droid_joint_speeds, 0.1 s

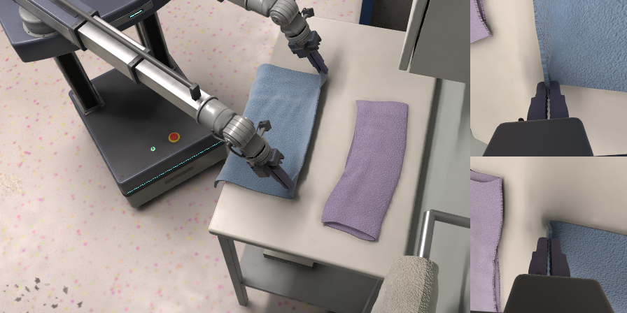R joints -19 190 198 12 -63 64, 884 158 842, 37 32 -87, -65 -58 -48, 3. L joints 23 63 67 -10 -63 -69, 626 451 841, 36 31 -88, -65 -58 -48, 3. Torso joints 561. Camera 1419 -190 2105, -47 19 -86, 51 86 -9

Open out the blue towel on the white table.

[-0.03, 0.032, 0.032, -0.02, 0.00, 0.03, 1.00, 0.03, 0.033, 0.033, 0.02, -0.01, -0.04, 1.00, 0.000]
